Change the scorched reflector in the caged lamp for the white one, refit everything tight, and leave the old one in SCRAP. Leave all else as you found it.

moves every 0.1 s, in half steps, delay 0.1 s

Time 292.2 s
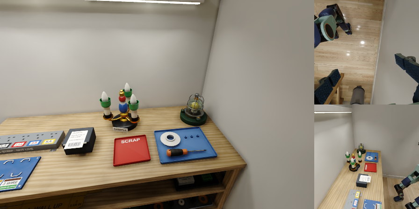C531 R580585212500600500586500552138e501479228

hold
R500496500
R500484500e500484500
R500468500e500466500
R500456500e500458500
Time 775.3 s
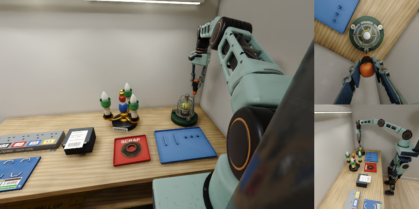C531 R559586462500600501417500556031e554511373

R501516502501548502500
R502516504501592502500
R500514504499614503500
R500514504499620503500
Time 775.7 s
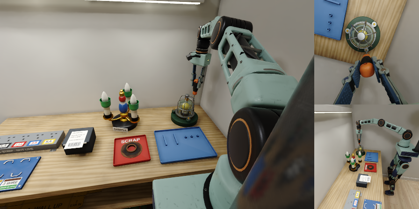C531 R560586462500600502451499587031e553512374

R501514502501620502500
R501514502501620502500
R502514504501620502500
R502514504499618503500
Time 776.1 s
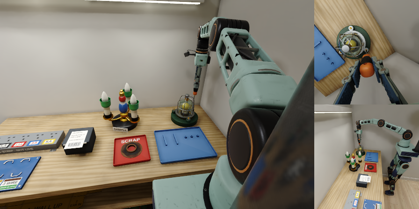C531 R560586462500600502527498596031e552511374

R501514502501620502500
R501514502501620502500
R501514502501620502500
R503514501499618503500
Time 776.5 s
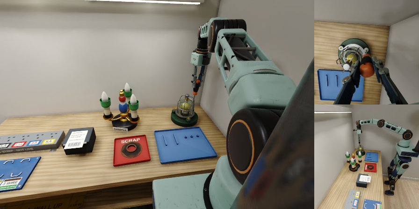C531 R560586462500600501596500528031e551511374

R503514501501618502500
R500514500501620502500
R500514500500620500500
R498514501500620500500
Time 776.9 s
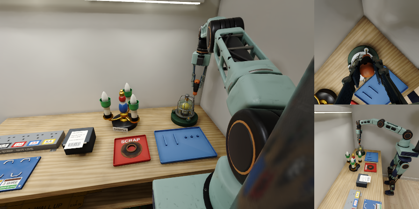C531 R561586461500600502582501443031e549510374

R500514500501620502500
R500514500501620502500
R498514501499620503500
R499514503498620501500
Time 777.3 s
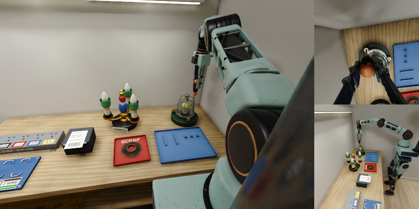C531 R560586461500600502507502400031e547510374

R498514501500620500500
R498514501500620500500
R499514503501618502500
R499514503499612503500
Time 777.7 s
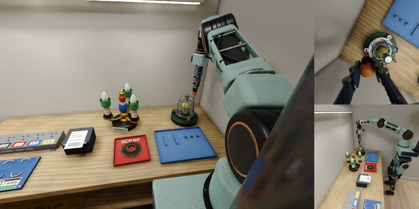C531 R560586461500600502427501432031e545510374

R499514503500570500500
hold
R499514503500504500500
R501514502
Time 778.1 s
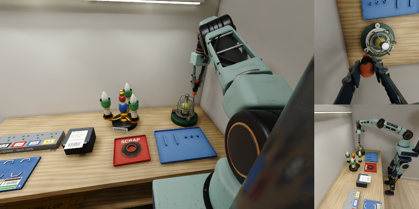C531 R560586461500600502405501468031e544511374

R501512502
R498502501
R498492501499492498500
R500488500499450498500
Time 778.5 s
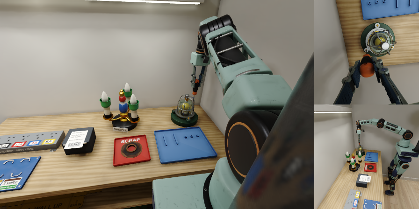C531 R560586461500600501405500468031e544511374

R502492499499406498500
R504498498500388500500
R503500501500384500500
R503498501501382497500
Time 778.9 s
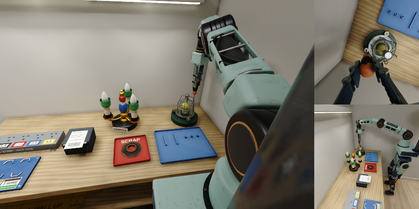C531 R560585461500600501439501421031e546510374

R502500499501382497500
R500500500499384498500
R501500502499384498500
R502500504499382498500
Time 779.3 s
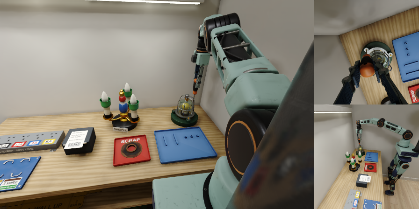C531 R560585462500600501533501406031e548510374

R501498502499382498500
R498500501499380498500
R498500501499382498500
R501500502499382498500
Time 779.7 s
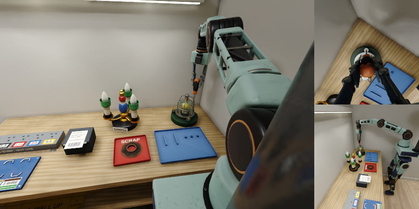C531 R560585462500600501590500457031e549511374

R499500503499382498500
R498500501499382498500
R498500501499382498500
R498498501500384500500
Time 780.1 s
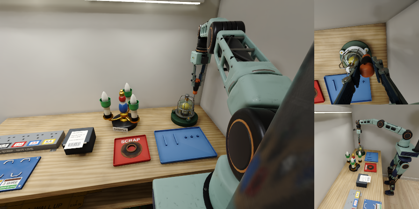C531 R560585462500600501585499553031e551512374

R497500499500382500500
R497500499501382497500
R497498499501382497500
R497498499501382497500
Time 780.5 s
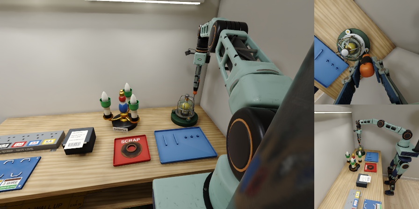C531 R560585462500600501523499597031e552512374

R499502498499390498500e499496498
R499510498499432498500
R498520501500484500500
R501516502501546502500
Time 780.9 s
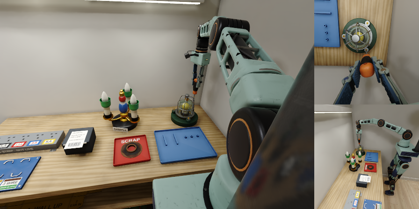C531 R559586462500600501452499588031e552511373

R501510502501594502500
R502510504501616502500
R502510504501620502500
R502510504501620502500
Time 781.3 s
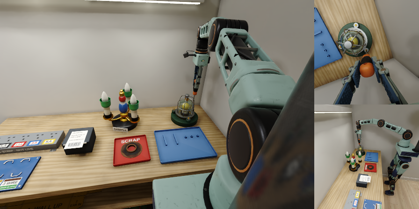C531 R560586462500600501506499600031e552511374

R501510502501620502500
R501510502501620502500
R503510501501620502500
R503510501501620502500
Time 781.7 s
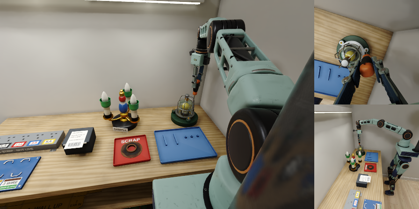C531 R560586462500600501587499549031e550512374

R503510501501622502500
R503510501501622502500
R500510500501620502500
R500510500501620502500
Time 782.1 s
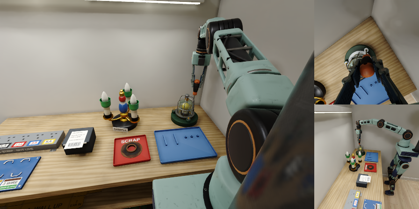C531 R560586462500600501593500462031e549511374

R500510500501620502500
R500512500501620502500
R500512500501620502500
R498512501501620502500
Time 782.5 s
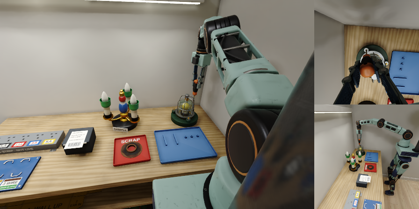C531 R560587461500600502529502404031e547510374

R498510501499620503500
R498512501499620503500
R498512501500620500500
R496512502500620500500
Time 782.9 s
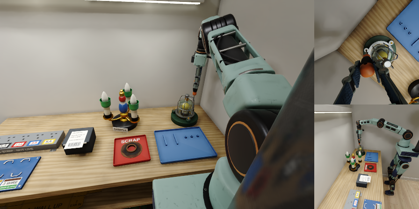C531 R560587461500600501453501412031e545510374

R499510503499612503500
R499500503501572502500
R500490500500518500500
R500488500499456498500
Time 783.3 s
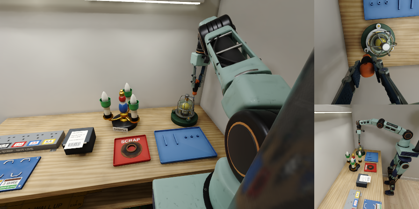C531 R560587461500600501406500466031e544511374

R502494499499408498500
R503500501499388498500
R503500501500382500500
R502498499500380500500
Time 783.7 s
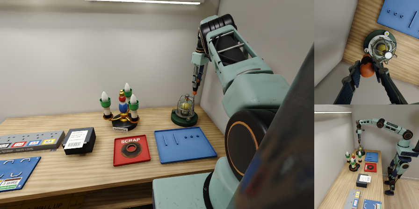C531 R560585461500600501438501422031e545510374

R503498501501382497500
R501500502501382497500
R500500500499382498500
R501500502499382498500
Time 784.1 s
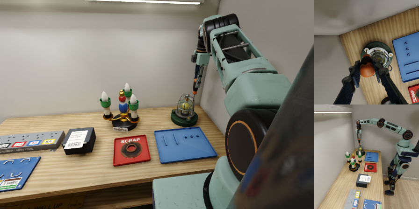C531 R560585462500600502534501406031e548510374

R501500502499382498500
R499500503499382498500
R499500503499382498500
R501500502499384498500
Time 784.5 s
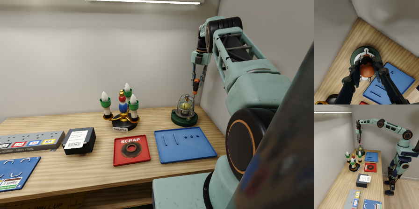C531 R560585462500600501590500457031e549511374

R498498501499382498500
R498498501499382498500
R498500501501382497500
R498500501500382500500
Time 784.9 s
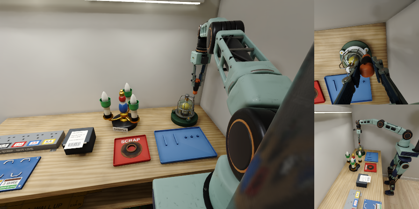C531 R560585462500600501585499553031e551512374

R497498499499382498500
R497500499499380498500
R496498500501384497500
R497500499501382497500
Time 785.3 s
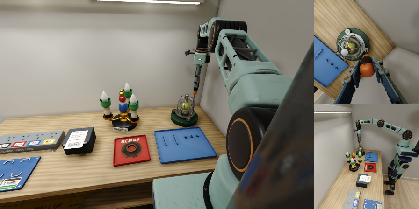C531 R559585462500600501512499599031e552511374

R499500498499390498500
R501500497500432500500
R500500500500476500500
hold
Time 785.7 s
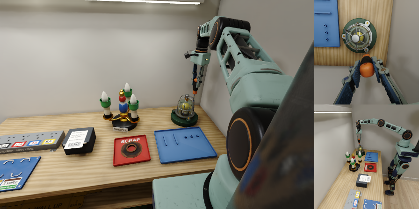C531 R560585462500600502450499587031e553510373

hold
R500512500
R502520499500508500500
R502516499501550502500
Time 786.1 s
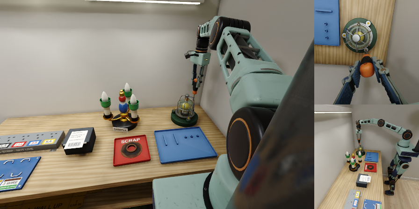C531 R559586462500600501450499587031e553511373

R501512502501594502500
R502510504499614503500
R502510504499618503500
R501510502499620503500
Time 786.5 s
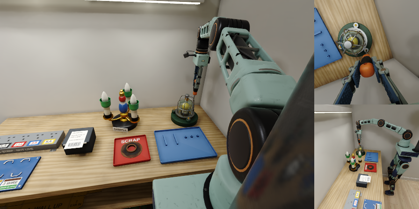C531 R560587462500600502506498600031e552511374

R501510502501618502500
R501510502501618502500e486500504
R503510501501620502500
R501510502501620502500
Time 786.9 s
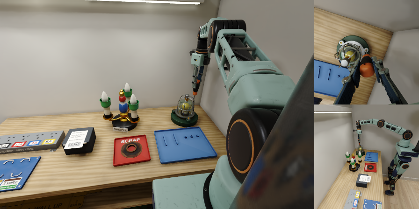C531 R560587462500600501581499559031e550512374

R500510500501618502500
R500510500501618502500
R500510500499620503500
R501510502499622503500
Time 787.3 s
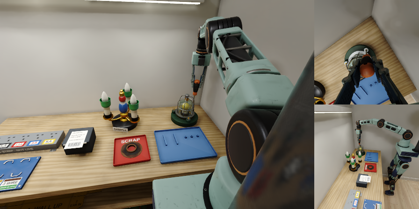C531 R560587462500600502597500474031e548511374

R500510500501618502500
R499510498501618502500
R498510501501618502500
R498510501501620502500
